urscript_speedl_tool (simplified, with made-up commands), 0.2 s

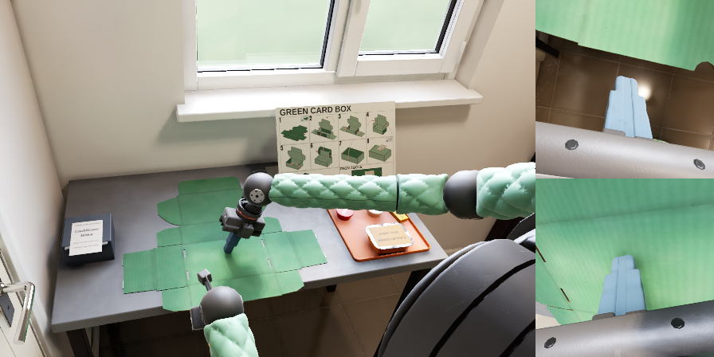R -29 910 829, -35 92 -16, 89 38 24, 0. L -51 930 613, -12 88 46, 97 0 25, 0. Base. Camera 926, 5 62 78, 100 -9 0

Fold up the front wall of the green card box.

right: speedl(in_tool([-0.001, -0.001, -0.002, 0.00, 0.00, 0.00]), a=5)
right: rq_move(254)
left: speedl(in_tool([0.029, -0.006, 0.011, 0.00, 0.00, 0.00]), a=5)
left: rq_move(255)
set_base([0.000, 0.000, 0.00])
